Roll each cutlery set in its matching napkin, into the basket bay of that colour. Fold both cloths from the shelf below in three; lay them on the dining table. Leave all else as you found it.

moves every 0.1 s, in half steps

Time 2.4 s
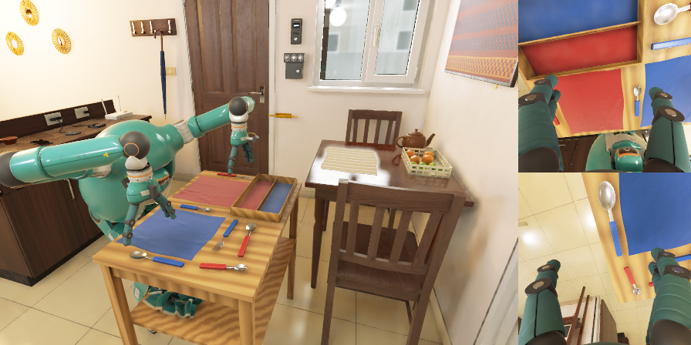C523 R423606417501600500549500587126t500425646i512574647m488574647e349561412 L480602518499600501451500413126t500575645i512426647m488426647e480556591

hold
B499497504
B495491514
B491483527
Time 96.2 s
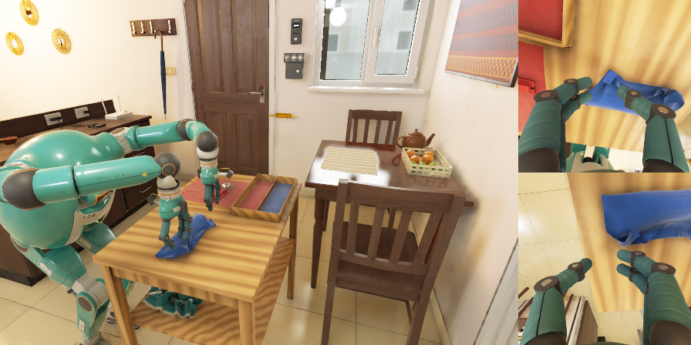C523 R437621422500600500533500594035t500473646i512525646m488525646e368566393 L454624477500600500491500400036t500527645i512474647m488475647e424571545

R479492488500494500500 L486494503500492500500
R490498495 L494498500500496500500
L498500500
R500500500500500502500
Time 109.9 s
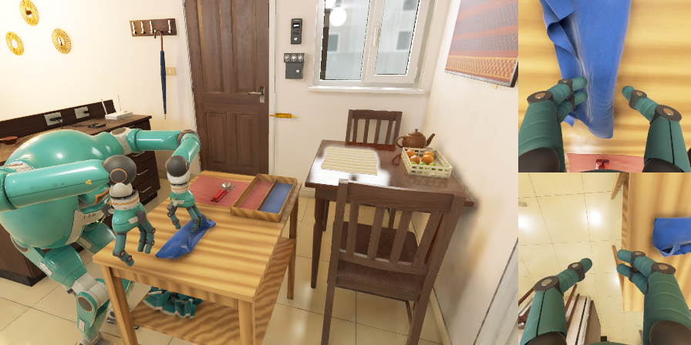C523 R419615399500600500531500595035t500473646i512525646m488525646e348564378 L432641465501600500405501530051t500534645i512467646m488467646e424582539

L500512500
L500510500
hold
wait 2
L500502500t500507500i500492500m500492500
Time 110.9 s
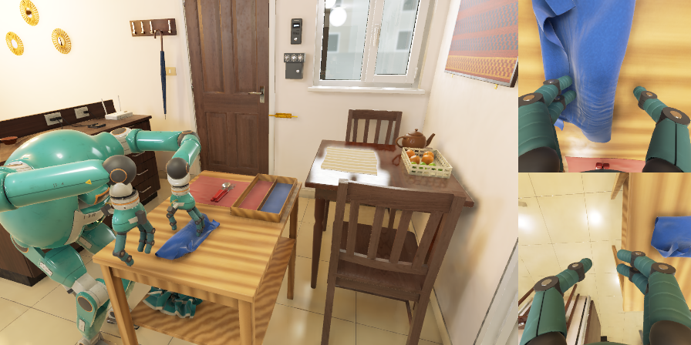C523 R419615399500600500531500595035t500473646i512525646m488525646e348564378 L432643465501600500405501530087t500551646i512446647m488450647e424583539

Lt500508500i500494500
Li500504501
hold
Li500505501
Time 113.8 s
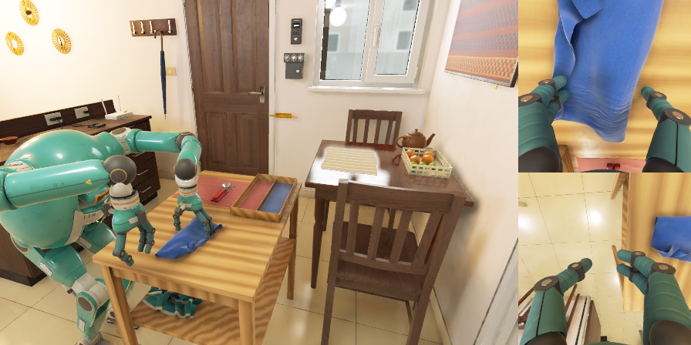C523 R419615399500600500531500595035t500473646i512525646m488525646e348564378 L439643463500600500405500531107t500563646i512439647m488439647e423583536

L502500500t500511500i500489500m500488500
L506500498i500489500
L510500497
L510500497
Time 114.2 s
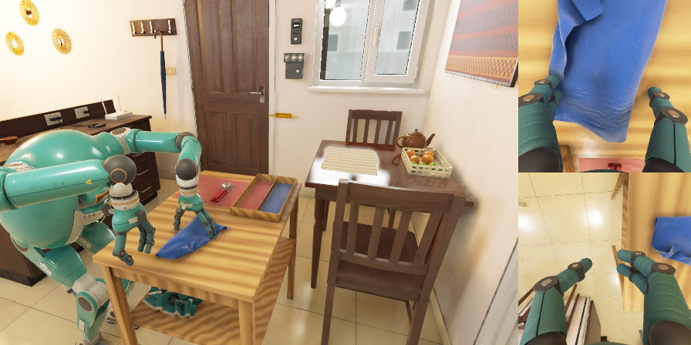C523 R419615399500600500531500595035t500473646i512525646m488525646e348564378 L440643462500600500405500531126t500573646i512428647m488428647e423583535

L508500497
L506500498
L504500498
hold
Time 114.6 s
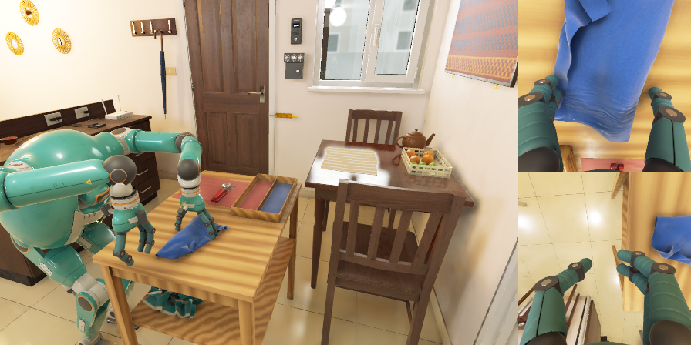C523 R419615399500600500531500595035t500473646i512525646m488525646e348564378 L441643462499600500405500531126t500574646i512427647m488427647e423583534

hold
hold
L500496500
L500492500
L500486502502498498500
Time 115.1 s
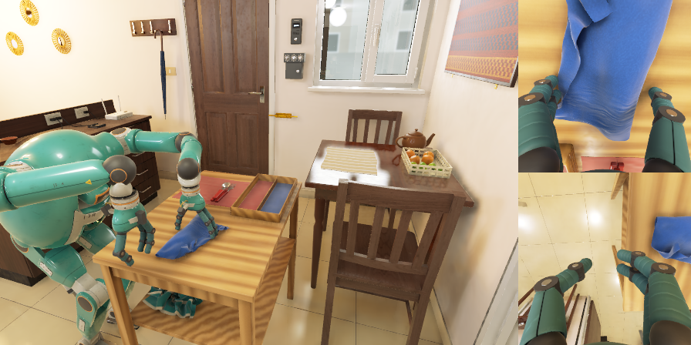C523 R419615399500600500531500595035t500473646i512525646m488525646e348564378 L441642462500600500405500531126t500574646i512427647m488427647e423583534

L498482502
L498484500
L500490500
L500496500
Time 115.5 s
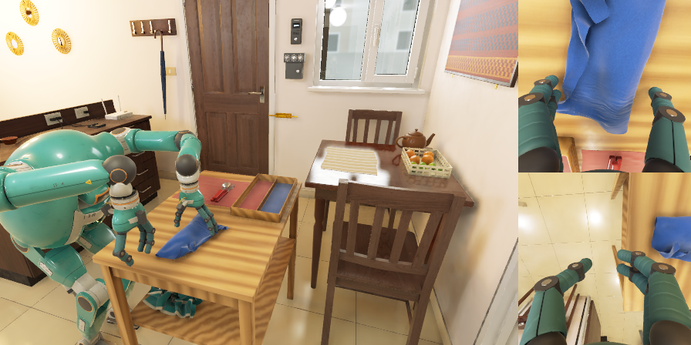C523 R419615399500600500531500595035t500473646i512525646m488525646e348564378 L441639462501600501405500530126t500574646i512427647m488427647e422581534

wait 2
Lt500492500i500509500m500508500
Lt500488500i500512500m500511500
L498500500t500489500i500511500m500511500
Lt500492499i500511499m500510499
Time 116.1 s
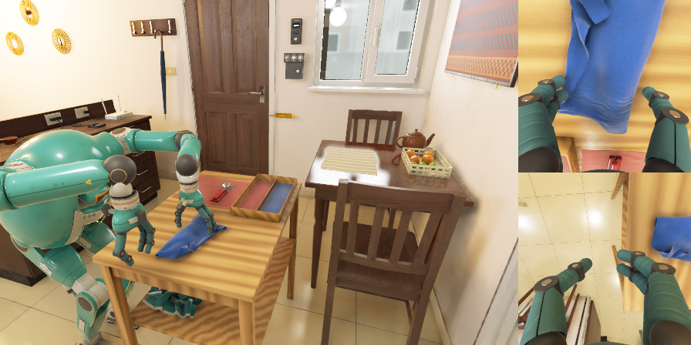C523 R419615399500600500531500595035t500473646i512525646m488525646e348564378 L441639462501600501405500530109t500564646i512438647m488437647e422581534

Lt500493500i500511500m500510500
Lt500494500i500511500m500510500
Lt500494500i500512500m500511500
Lt500493500i500512500m500511500
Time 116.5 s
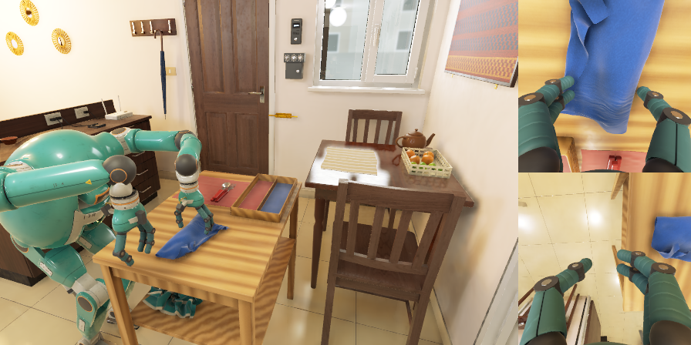C523 R419615399500600500531500595035t500473646i512525646m488525646e348564378 L441639462501600501405500530090t500556646i512451647m488449647e422581534

Lt500493500i500512500m500511500
Lt500492500i500511500m500511500
Lt500492500i500505500m500505500
Lt500491500i500504500m500505500
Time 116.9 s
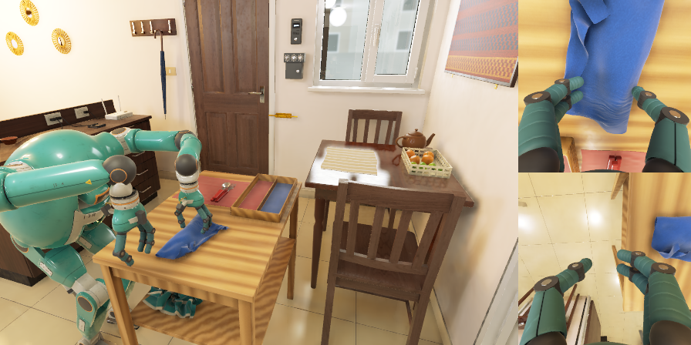C523 R419615399500600500531500595035t500473646i512525646m488525646e348564378 L441639462501600501405500530069t500547646i512463647m488461647e422581534

Lt500491500m500504500
Lt500491500
Lt500495499i500508499m500507499
Li500501500m500501500
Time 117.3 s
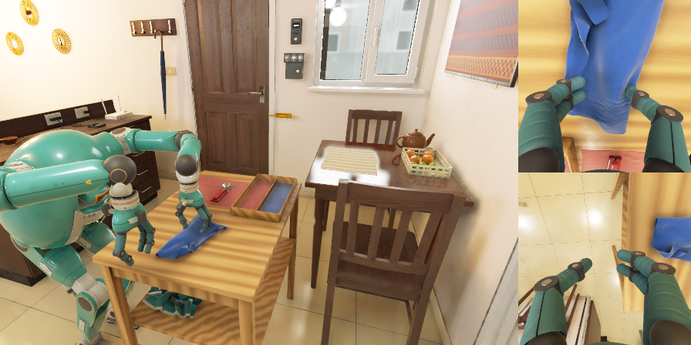C523 R419615399500600500531500595035t500473646i512525646m488525646e348564378 L441639462500600501405500530056t500538646i512466647m488465647e422581534

Lt500498500
L498500500m500498500
L494500500i500498500
L494500502
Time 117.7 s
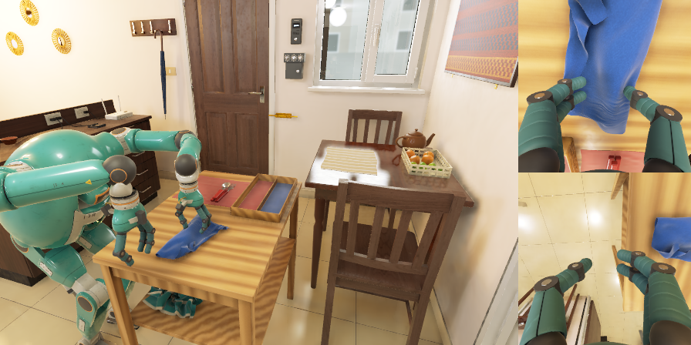C523 R419615399500600500531500595035t500473646i512525646m488525646e348564378 L440639462501600501405500530054t500536646i512466647m488465647e423581534

L494500502
L492500501
L492500501
L492500501
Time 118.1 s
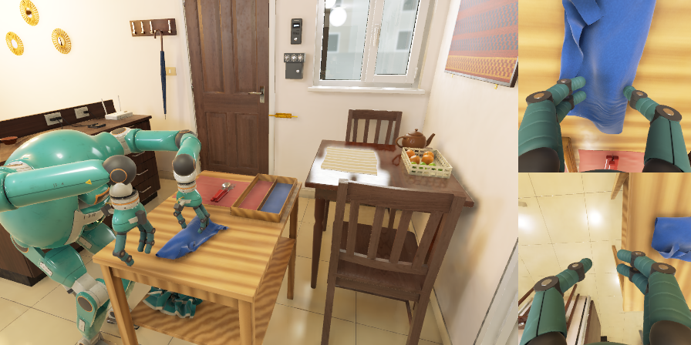C523 R419615399500600500531500595035t500473646i512525646m488525646e348564378 L439639462501600501405500530054t500536646i512465647m488465647e423581535

L494500502
L494500502
L492500501
L492500501
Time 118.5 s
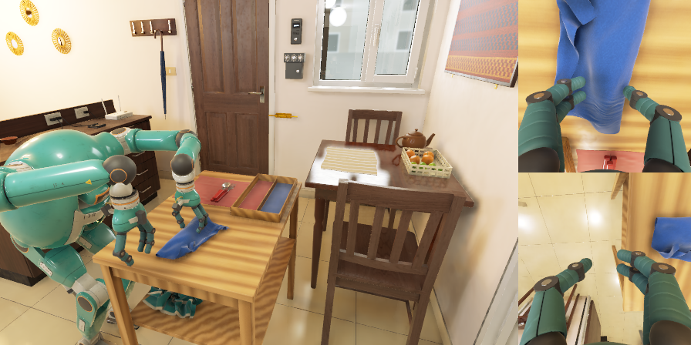C523 R419615399500600500531500595035t500473646i512525646m488525646e348564378 L437639463501600501405500530054t500536646i512465647m488465647e423581536

L494500500498500502500
L494500502
L492500503
L492500501
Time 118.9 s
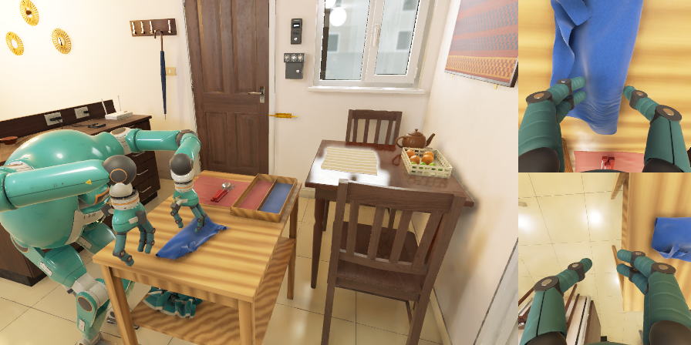C523 R419615399500600500531500595035t500473646i512525646m488525646e348564378 L436639463500600500405500530054t500536646i512465647m488465647e423581537

L494500500e500492500
L494500502
L492500503
L492502503
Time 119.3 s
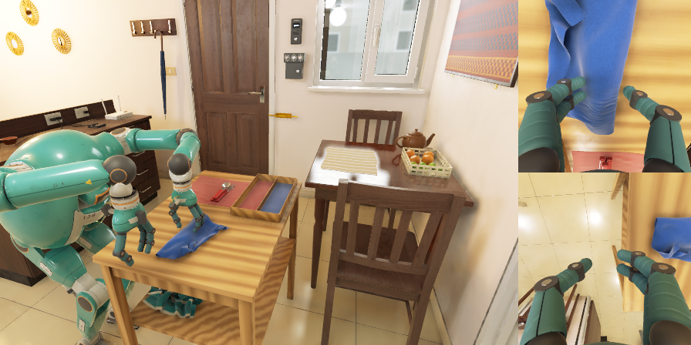C523 R419615399500600500531500595035t500473646i512525646m488525646e348564378 L434639463500600500405500530054t500536646i512465647m488465647e423580537

L494500500
L494500500
hold
L498500500
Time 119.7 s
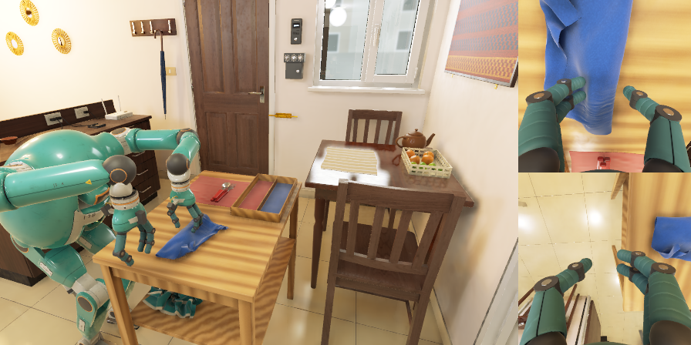C523 R419615399500600500531500595035t500473646i512525646m488525646e348564378 L433639463500600500405500530054t500536646i512465647m488465647e423580538

L498500500
L498500500500502500500
hold
hold
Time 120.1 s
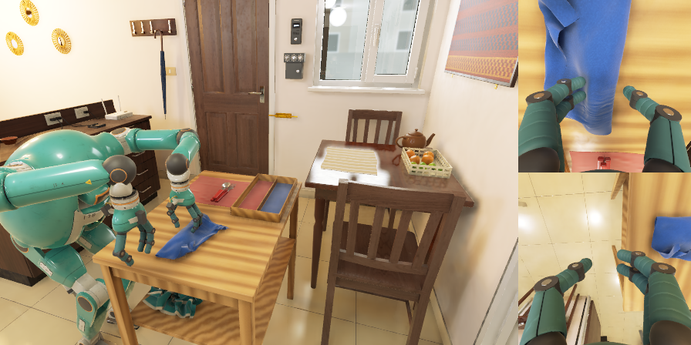C523 R419615399500600500531500595035t500473646i512525646m488525646e348564378 L433639463500600500405500531054t500536646i512465647m488465647e423580538

L500502500
L500504500
L500510500
L500512500
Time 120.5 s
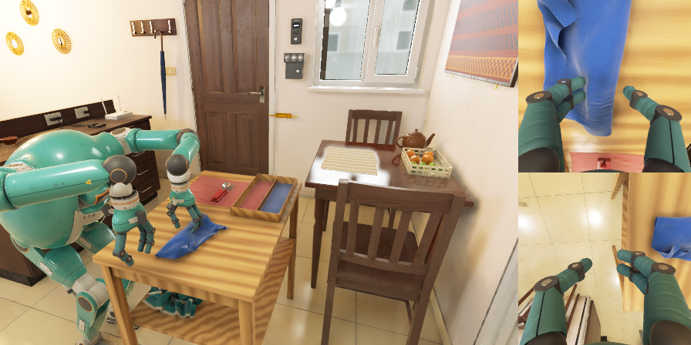C523 R419615399500600500531500595035t500473646i512525646m488525646e348564378 L433640463500600500405500531054t500536646i512465647m488465647e424580538

L500514500
L500512500
L500510500
L500506500
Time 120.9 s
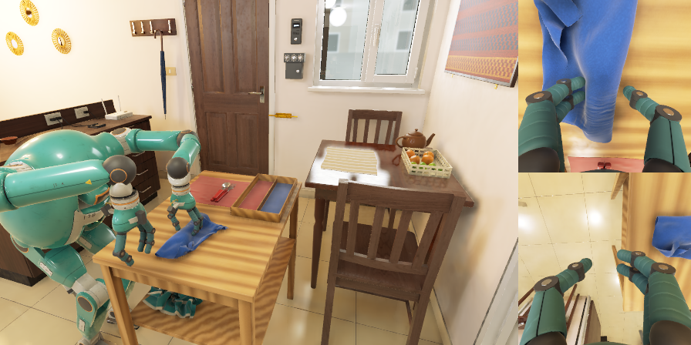C523 R419615399500600500531500595035t500473646i512525646m488525646e348564378 L433642464500600500405500531054t500536646i512465647m488465647e424582538

hold
hold
Lt500496500i500504500m500504500
Lt500495500i500505500m500505500
Lt500495500m500505500
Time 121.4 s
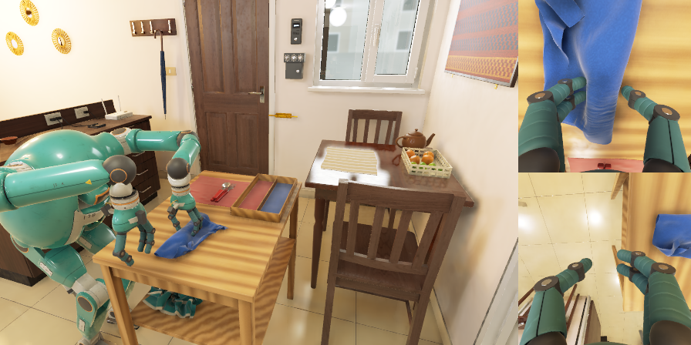C523 R419615399500600500531500595035t500473646i512525646m488525646e348564378 L433643464500600500405500531048t500532646i512467647m488468647e424582538

Lt500494500i500505500m500505500
Lt500494500i500505500m500505500
Lt500494500i500505500m500505500
Lt500494500i500505500m500505500
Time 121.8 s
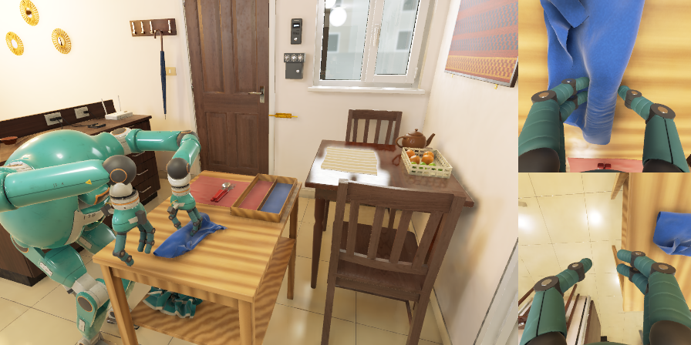C523 R419615399500600500531500595035t500473646i512525646m488525646e348564378 L433643464500600500405500531039t500528646i512472647m488471647e424582538

Lt500494500i500505500m500505500
Lt500498499i500505500m500506500
Li500506500
Li500502499m500507499
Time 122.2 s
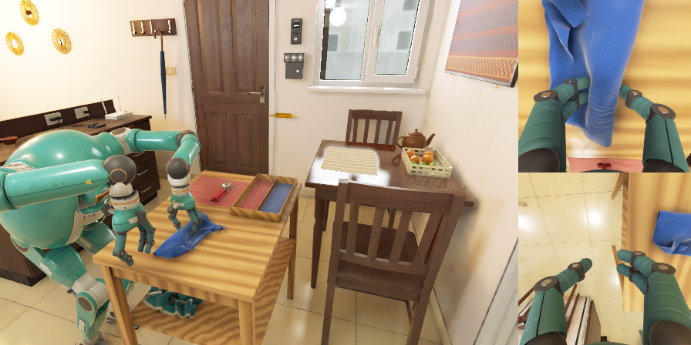C523 R419615399500600500531500595035t500473646i512525646m488525646e348564378 L433642464500600500405500531039t500530646i512473647m488474648e424582538

Lt500497499m500507499
Lt500498499m500507499
Lt500496499i500502500m500503499
Lt500490497i500507499m500507498
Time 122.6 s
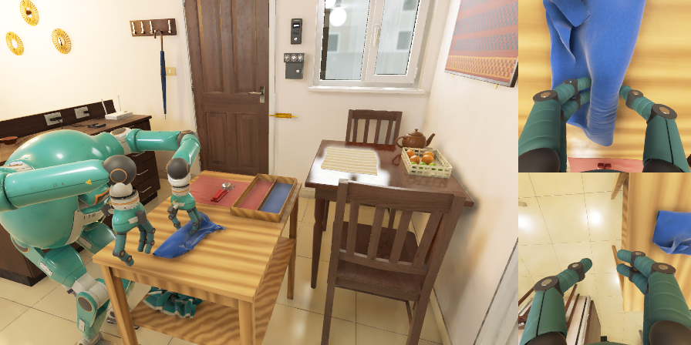C523 R419615399500600500531500595035t500473646i512525646m488525646e348564378 L433642464500600500405500531038t500530646i512474646m488475647e424582538

Lt500484495i500511497m500512496
Lt500482495i500512497m500514496
hold
hold
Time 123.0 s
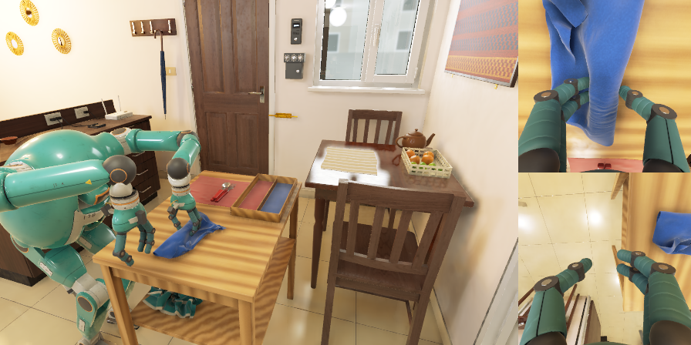C523 R419615399500600500531500595035t500473646i512525646m488525646e348564378 L433643464500600500405500531037t500529646i512474647m488475647e424582538

hold
hold
hold
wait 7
L500496500
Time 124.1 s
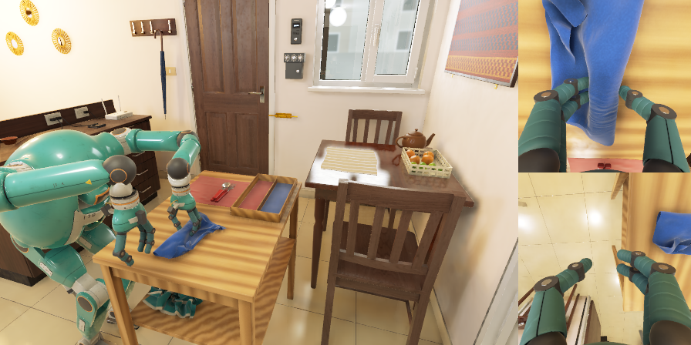C523 R419615399500600500531500595035t500473646i512525646m488525646e348564378 L433643464499600500405500531037t500529646i512474647m488475647e424582538

L500490500500498498500
L502480500
L502470500
L504462500i500512497
